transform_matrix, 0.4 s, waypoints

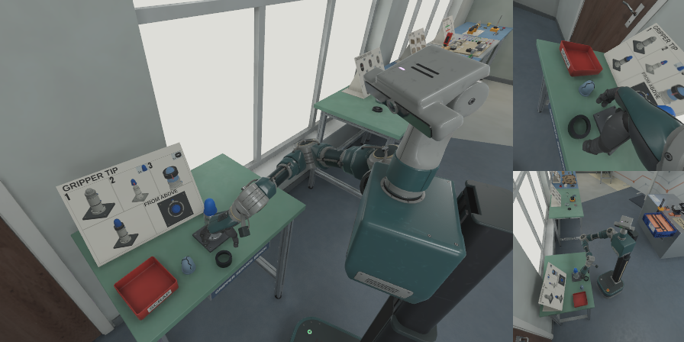R 478 27 91, -1 2 -100, 92 39 0, 80, tips 15 -1 124, 24 94 126, 7 94 126, -10 41 66, -21 39 60. Base. Camera 148 474 844, 33 -71 -63, -90 -43 1
matrix: -0.390 0.921 -0.011 0.478 0.920 0.390 0.018 0.027 0.020 -0.003 -1.000 0.091; gripper: 0.080; thumb: 0.015 -0.001 0.124; index: 0.024 0.094 0.126; middle: 0.007 0.094 0.126; ring: -0.010 0.041 0.066; little: -0.021 0.039 0.060
base: 0.000 0.000 0.000

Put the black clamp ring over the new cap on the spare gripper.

matrix: -0.404 0.915 -0.006 0.476 0.915 0.404 0.013 0.030 0.014 -0.001 -1.000 0.062; gripper: 0.081; little: -0.021 0.039 0.059
base: 0.000 0.000 0.001
